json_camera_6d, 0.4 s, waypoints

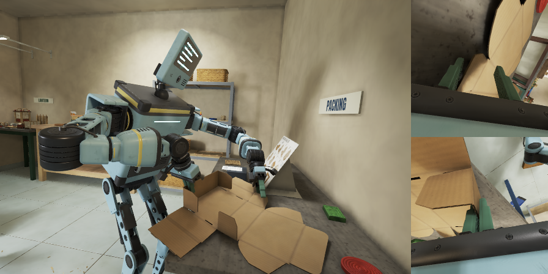R -56 206 757, 21 86 46, -80 -12 59, 3. L 240 259 831, -2 78 -62, -6 -62 -78, 55. Base. Camera 391, 5 -99 -12
{"right": {"position": [-0.056, 0.206, 0.757], "rotation": [-0.567, 0.492, -0.660, -0.796, -0.121, 0.593], "gripper": 0.003}, "left": {"position": [0.240, 0.259, 0.831], "rotation": [0.998, -0.019, -0.055, -0.055, -0.620, -0.782], "gripper": 0.055}, "base": [0.000, 0.000, 0.000]}

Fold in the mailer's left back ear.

{"right": {"position": [-0.055, 0.242, 0.764], "rotation": [-0.572, 0.445, -0.689, -0.800, -0.120, 0.587], "gripper": 0.000}, "left": {"position": [0.213, 0.235, 0.798], "rotation": [0.944, -0.030, -0.329, -0.297, -0.516, -0.803], "gripper": 0.055}, "base": [0.000, 0.000, 0.000]}
